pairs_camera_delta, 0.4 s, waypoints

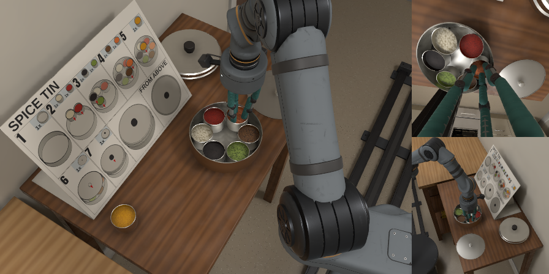R 80 -59 1052, 0 54 84, -36 -79 50, 31. Camera 914, 0 -53 -85

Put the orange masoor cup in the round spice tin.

position x=-1 y=+4 z=+7 rotation rx=+0.1 ry=+0.0 rz=+0.0 grip=-1
